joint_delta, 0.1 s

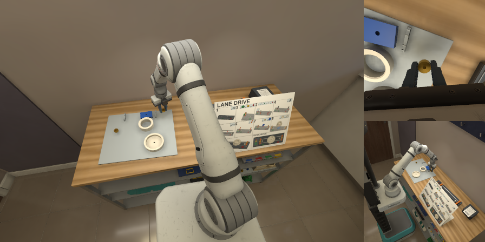R joints -15 49 89 0 43 -8, 644 158 75, 0 0 -100, 40 -92 0, 24. Torso joints 598. Base. Head -9 52. Camera -1 139 763, 61 -9 -78, -15 -99 0

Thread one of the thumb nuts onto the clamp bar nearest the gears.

R520471512503522318489 B500500500 E499500
